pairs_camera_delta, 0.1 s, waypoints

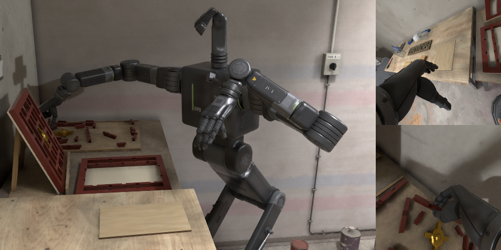R -627 5 1854, -3 95 30, -98 4 -22, 7, tips 15 35 124, 24 57 126, 6 58 125, -10 40 59, -21 39 54. L 72 44 1253, -2 95 30, 70 -20 69, 96, tips 15 12 123, 21 -106 124, 4 -106 125, -13 -107 122, -28 -104 102. Base. Camera 1497, 2 -95 -30

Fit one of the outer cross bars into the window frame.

R: position x=+53 y=-28 z=-15 rotation rx=+0.7 ry=-13.7 rz=-4.8 grip=-7 thumb thumb_x=+2 thumb_y=+14 thumb_z=-5 index index_x=-2 index_y=-8 index_z=-3 middle middle_x=+0 middle_y=-5 middle_z=-2 ring ring_x=+0 ring_y=+1 ring_z=-2 little little_x=+0 little_y=+1 little_z=-1 | L: position x=+1 y=+0 z=+0 rotation rx=+0.0 ry=+0.0 rz=+0.1 | base forward=+0 left=+0 turn_left=+0.0
